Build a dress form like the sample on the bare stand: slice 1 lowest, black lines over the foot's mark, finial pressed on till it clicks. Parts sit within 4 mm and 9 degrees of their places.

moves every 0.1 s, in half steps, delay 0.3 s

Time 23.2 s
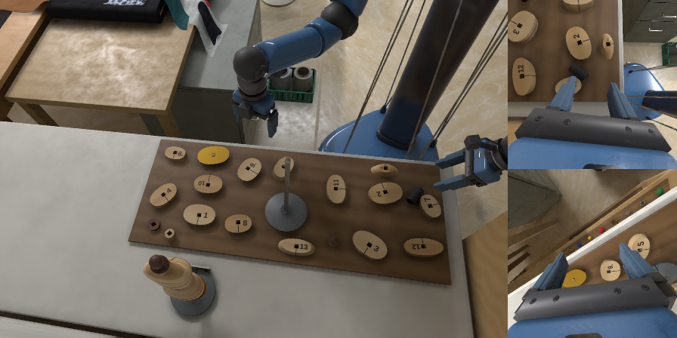C561 R488700395500600500585500447094e545660448 L600702352450586512535507593057e664667419

L476522494492528477500
L485526498496518486500
L493518498
hold
hold
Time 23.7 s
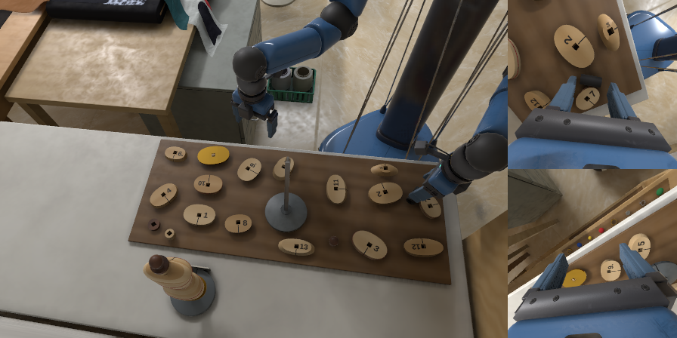C561 R488701395500600500585500447094e545660448 L591707347484598514569501573057e650665400

hold
hold
hold
L501514502500498500500
L501528502500496500500
L501532502
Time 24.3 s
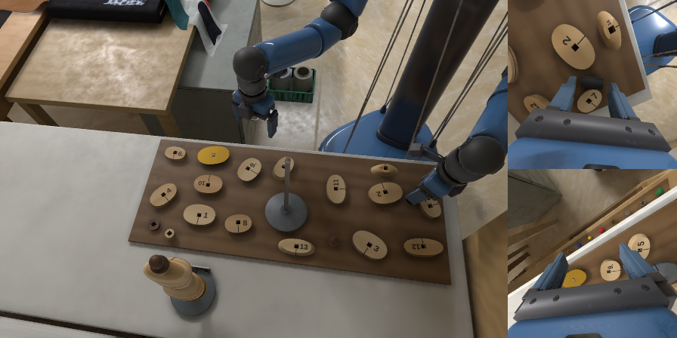C561 R488700395500600500585500447094e545660448 L590709347485598514570500571057e649665399

L501530502
L500524500
L500514500500498500479
L502506499
L500502500
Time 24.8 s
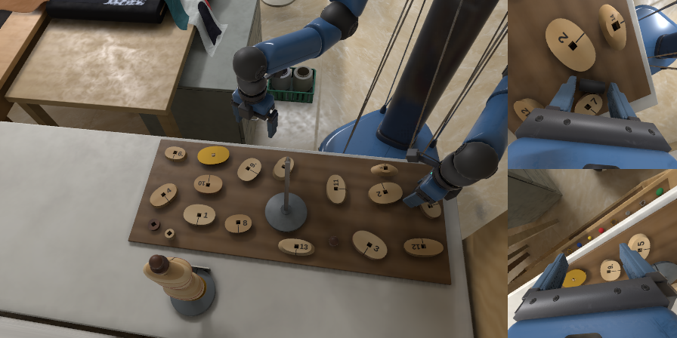C561 R488700395500600500585500447094e545660448 L590715347485598514569500572057e650665400

hold
L500500500
hold
hold
hold
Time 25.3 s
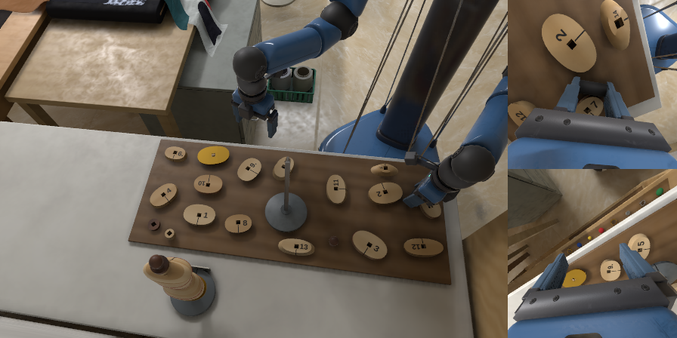C561 R488700395500600500585500447094e545660448 L590718347485598514568500573044e650665400

hold
L500494500
L500490500500502500500
L499484498500504500500
L499478496500508500500
L494478493500518500500
L491480488500530500500
L486484479500546500500
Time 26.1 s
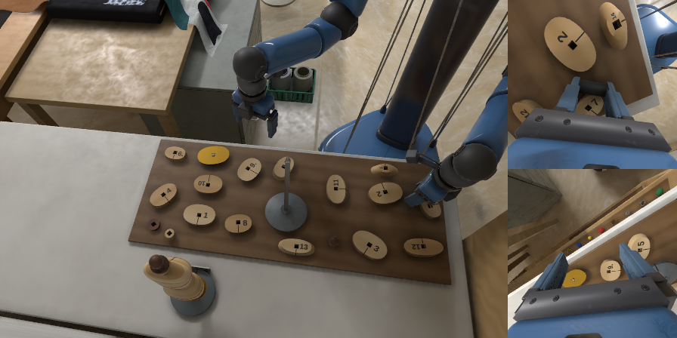C561 R488700395500600500585500447094e545660448 L590715347485598515570500571044e650665400

L483488474500558500500
L480494470500566500500
L479496468500572500500
L479498466500574500500
L479502466500574500500
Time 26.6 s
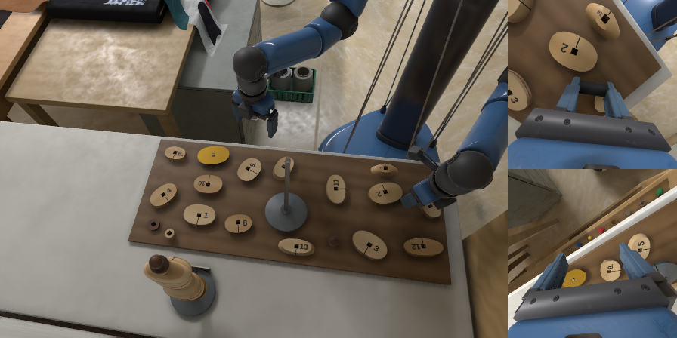C561 R488700395500600500585500447094e545660448 L587711342492598519593500538044e643662392

L480506470498566501500
L483510476498556501500
L489514480500544500500
L492514486500532500500
L495516491498518501500
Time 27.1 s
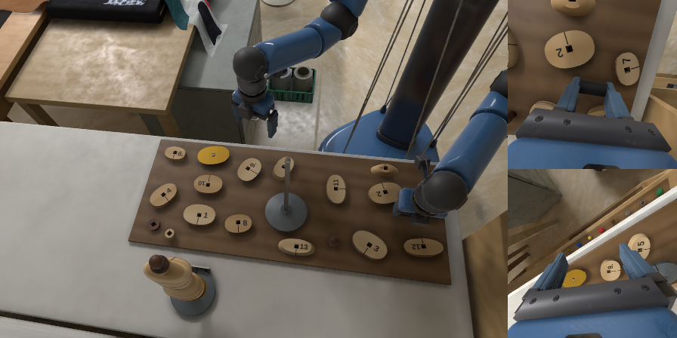C561 R488701395500600500585500447094e545660448 L581712333506598520596500473044e632655381

L497516497498510501500
L498514499
L500510500
L502506499
L502504499500500500512
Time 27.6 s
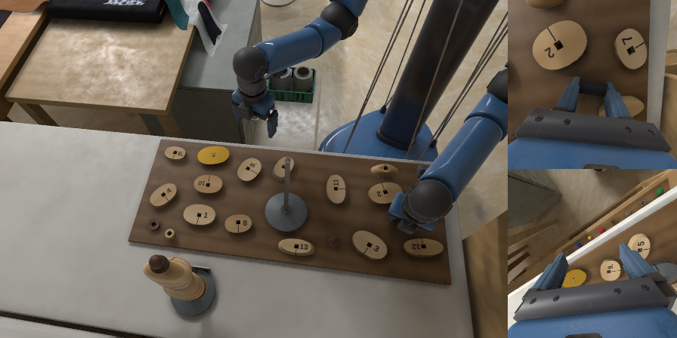C561 R488701395500600500585500447094e545660448 L579716330510598518588500452044e627652378

hold
hold
hold
hold
hold
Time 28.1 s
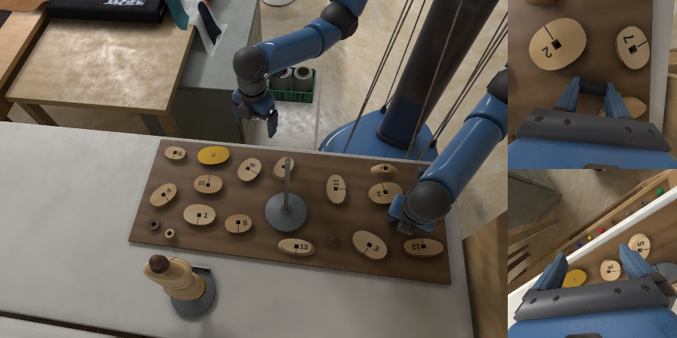C561 R488700395500600500585500447094e545660448 L579718330510598518588500452049e627651377

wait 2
L501482502
L500464500498496501500
L497458497486478493500
L497462495474456486483
L497468497465442485500
L497476497460436484500
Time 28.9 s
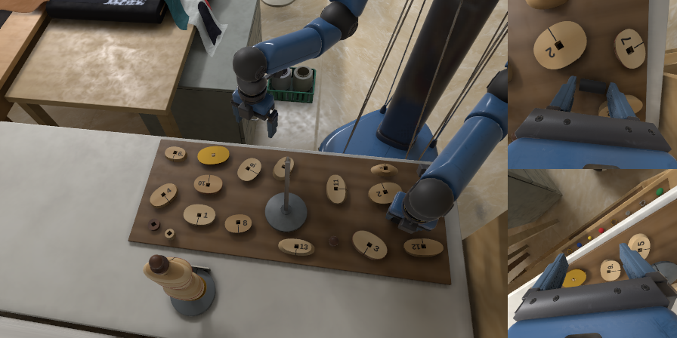C561 R488701395500600500585500447094e545660448 L579714330510598517588500453056e628652378

L497482497458434482500
L499486498458434482500
L502488499457436485500
L502492499453438486500
L502496499453438488500
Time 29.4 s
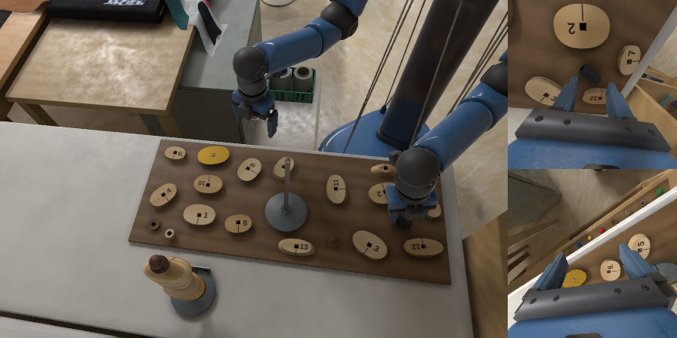C561 R488700395500600500585500447094e545660448 L578706329522597493597479508044e626654384

L502498501454440492500
L503500503459448492500
L503504503467456494500
L505506503474468497500
L505508503482478496500
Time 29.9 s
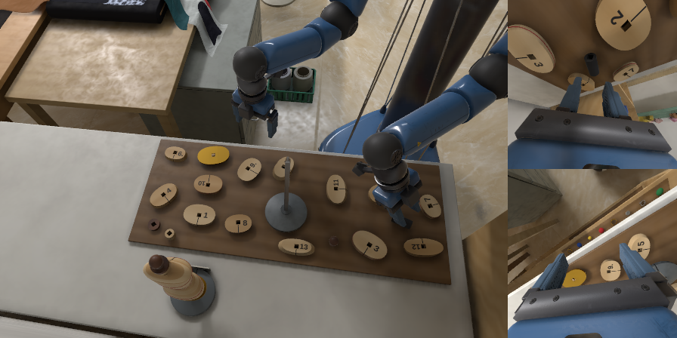C561 R488700395500600500585500447094e545660448 L579704328545585472570485569039e620652388

L502506501491488498500
hold
hold
hold
L500514500
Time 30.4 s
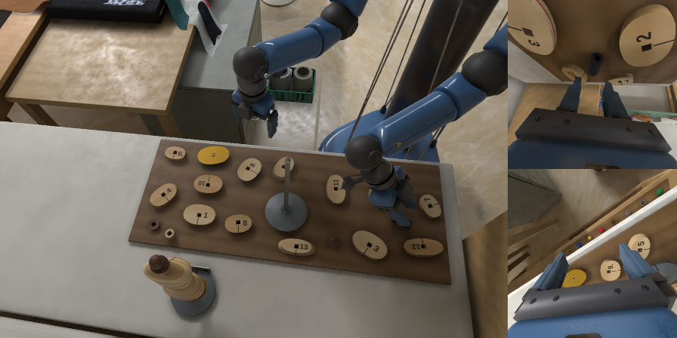C561 R488701395500600500585500447094e545660448 L580706329556577469548500588039e615649387

L500530500
L500536500
L500536500
L500528500
L498516501500500500476
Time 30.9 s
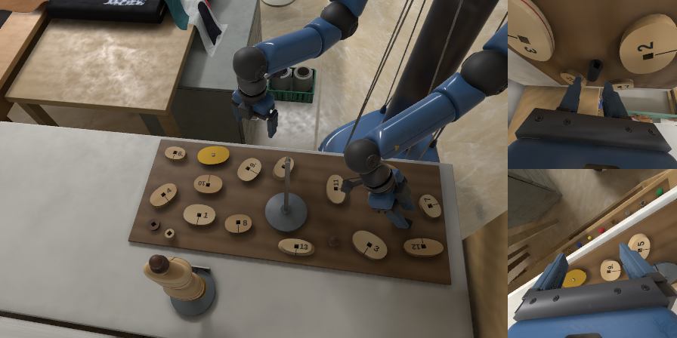C561 R488700395500600500585500447094e545660448 L580710329556577469548500588039e614648387

L498506501
L501502502
L502502501
hold
hold
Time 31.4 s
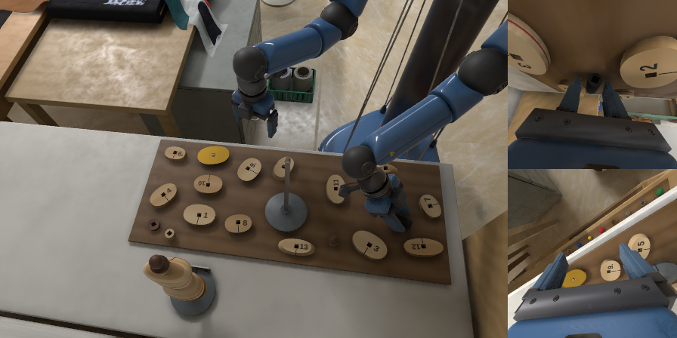C561 R488701395500600500585500447094e545660448 L579715329557576469548500588039e612646386

hold
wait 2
R489504499503484505482 L500480500500500500490
R478508496507466512500 L496460501501500502500
R469508494515452517500 L480442501502494514500
R465506493521440517500 L461428502503486528500
